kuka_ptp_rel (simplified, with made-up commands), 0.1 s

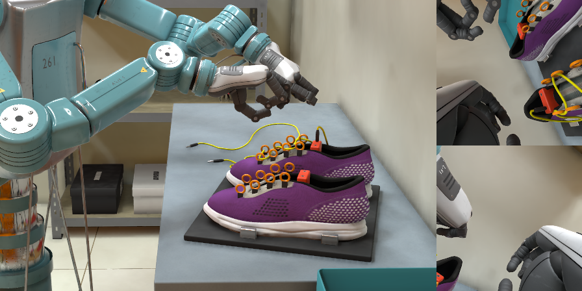R joints 54 35 -51 110 6 -55 65, 629 -114 204, 55 28 -79, 82 1 57, 4, tips 17 33 107, 18 61 108, 6 43 74. L joints 72 12 -62 84 16 -68 -7, 670 41 190, 61 40 -68, -58 81 -4, 7, tips 17 -31 106, 18 -63 107, 6 -44 74. Torso joints 285. Base. Camera 839 -1374 555, -23 92 -31, 97 25 1

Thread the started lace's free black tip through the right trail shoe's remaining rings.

R: GRIP(4.9)
L: PTP_REL {A1 0.10, A2 1.04, A3 1.88, A4 -0.03, A5 3.90, A6 -0.68, A7 -0.54}
L: GRIP(7.1)
